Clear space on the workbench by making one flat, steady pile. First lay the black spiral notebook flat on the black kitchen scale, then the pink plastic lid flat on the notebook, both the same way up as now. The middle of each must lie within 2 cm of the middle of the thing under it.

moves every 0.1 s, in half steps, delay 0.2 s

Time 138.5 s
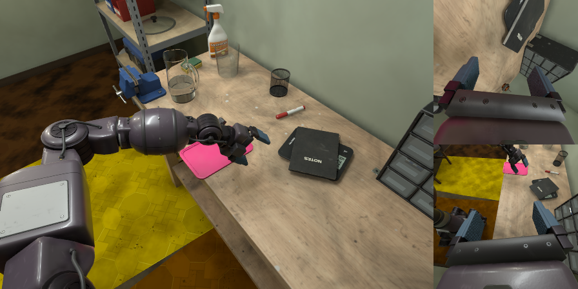C547 R576586271442545568569483570094e592623177 L515659388575566510565425514094e400611357

L416536588507492497500
L439554571507494497500e484536493
L465570552506494498500e499552498
L490562530504496499500e509550501
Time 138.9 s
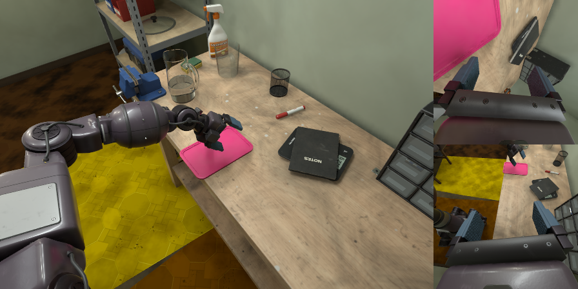C547 R576586271442545568569483570094e592623177 L496663407574565515563424516094e392610354

L504548511
L507530502
L504524499
L503514501
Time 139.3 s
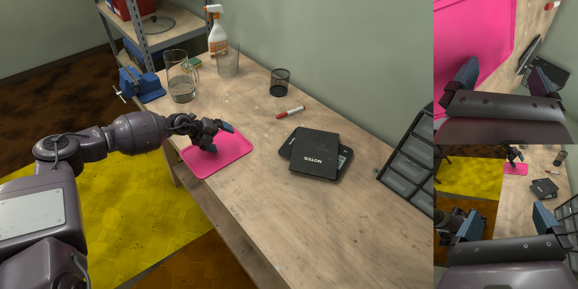C547 R576585271442545568569483570094e592623177 L492676415575564519562423515094e393620354

L500510500
hold
hold
hold
L501510497
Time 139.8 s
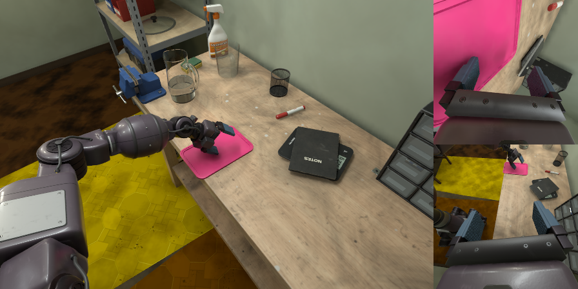C547 R576586271442545568569483570094e592623177 L492678414574564519562423515093e394622354

L505508485500500496500
L510508466500500494500
L517508444501500491500
L524506429501498487500
L525506420501498485500
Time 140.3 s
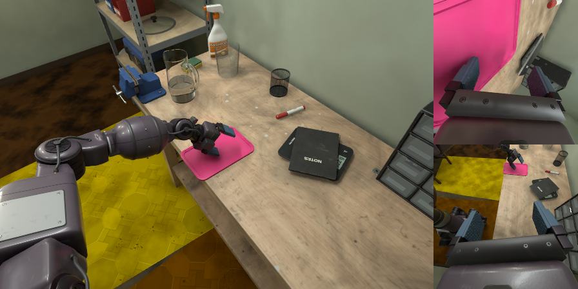C547 R576586271442545568569483570094e592623177 L493678412576562519561422514093e393621353

L526506417501500485500
L525506422501500487500
L524508429501500487500
L519508439500500489500e521458509
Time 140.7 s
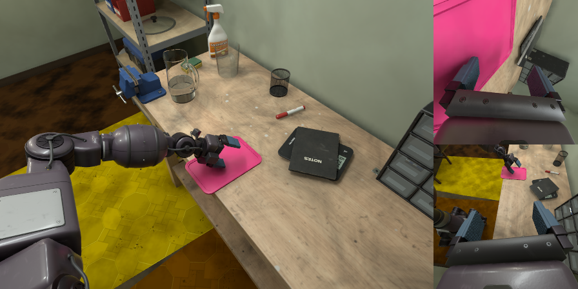C547 R576586271442545568569483570094e592623177 L498677397581554522553416513093e390615353

L513508450499500492500e515486505
L504498462498500494500
L494478472498498494500
L468470472502488489500
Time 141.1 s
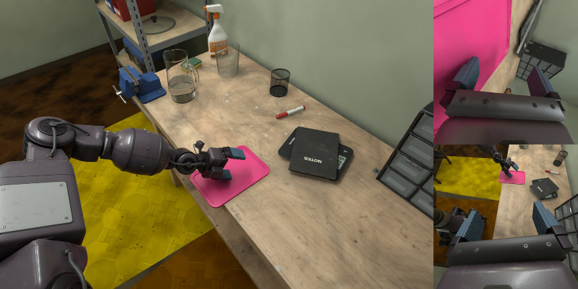C547 R576586271442545568569483570094e591623177 L501677385585547524546412511092e394605355

L437476460507478478500
L413492448510472470500
L408496446510470470500
L408500446509472473500
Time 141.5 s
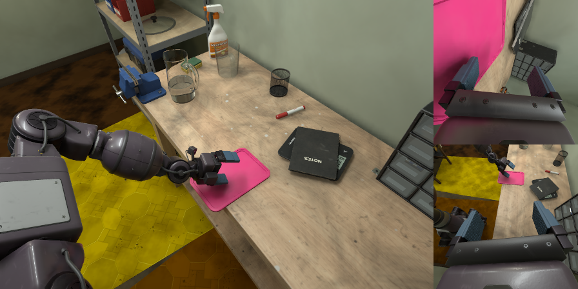C547 R576586271442545568569483570094e591623177 L495672379587539532537408512094e390598352

L410502445510476477500
L426524454511482479460
L458564474513490478460
L481588490514496480460
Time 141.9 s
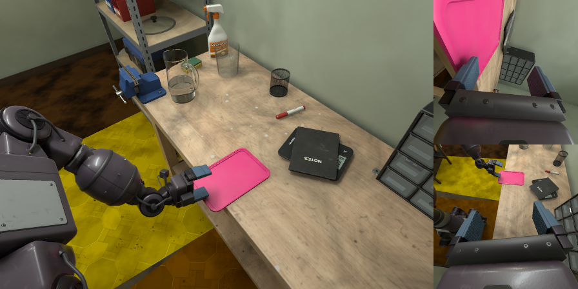C547 R576586271442545568569483570094e591623177 L475671367584519551516402510094e386593349

L492580497511498483500e501608504
L496550495506498489500
L499522496502500495463
hold
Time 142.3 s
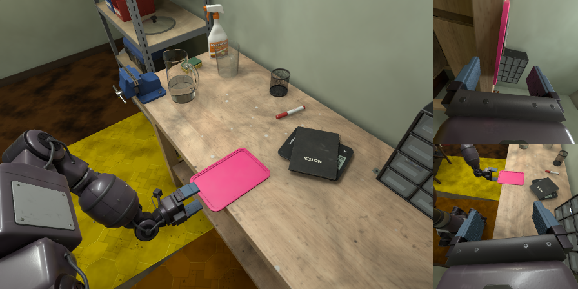C547 R576586271442545568569483570094e592623177 L469686363583502555502400501082e384613350

L498502501
hold
hold
hold
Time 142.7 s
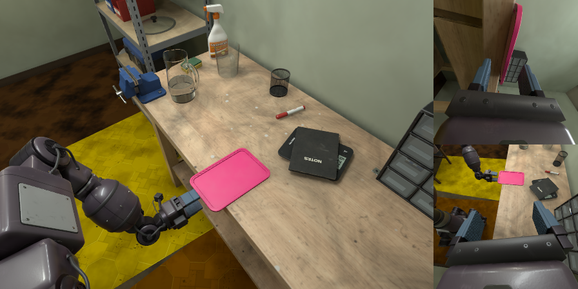C547 R576585271442545568569483570094e592623177 L469689363583499555499400500054e384617350

hold
L516500513500498500500
L530500527
L536500531
